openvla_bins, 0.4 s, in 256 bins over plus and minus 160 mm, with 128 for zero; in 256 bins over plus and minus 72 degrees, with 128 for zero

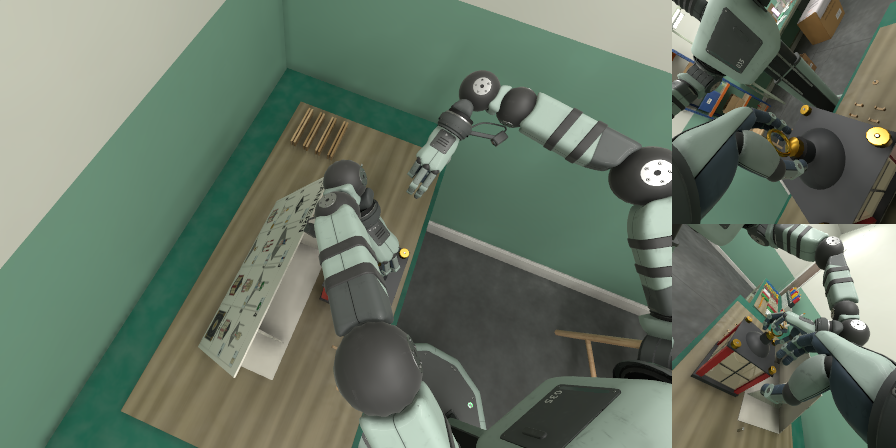R 173 -79 689, -27 58 77, -54 57 -62, 40, tips 12 13 104, 20 65 105, 5 65 105, -8 34 55. L 74 73 675, -3 42 91, -75 -60 26, 40, tips 13 -13 104, 20 -66 106, 5 -66 105, -9 -34 55. Base. Camera 880, 8 -38 -92

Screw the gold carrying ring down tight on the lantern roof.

127 128 128 128 128 128 124 128 128 128 128 128 128 128 128 128 128 128 128 128 129 127 135 99 58 128 128 128 128 128 128 128 128 128 128 128 128 128 128 128 128
